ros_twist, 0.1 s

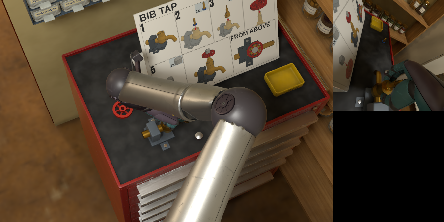R 539 -123 90, 0 0 -100, -21 -98 0, 26, tips 15 25 124, 24 66 125, 6 67 125, -10 41 57, -21 40 52. Base. Camera 1 29 1300, 42 -11 -90, -19 -98 4

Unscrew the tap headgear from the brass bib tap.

twist: {linear: {x: 0.000, y: 0.000, z: 0.000}, angular: {x: -0.04, y: 0.02, z: 2.11}}
gripper: {position: 0.012}
thumb: {thumb_x: 0.000, thumb_y: 0.000, thumb_z: 0.000}
index: {index_x: 0.000, index_y: 0.000, index_z: 0.000}
middle: {middle_x: 0.000, middle_y: 0.000, middle_z: 0.000}
ring: {ring_x: -0.004, ring_y: 0.009, ring_z: -0.011}
little: {little_x: 0.000, little_y: 0.000, little_z: 0.000}
cmd_vel: {linear: {x: 0.000, y: 0.000}, angular: {z: 0.00}}
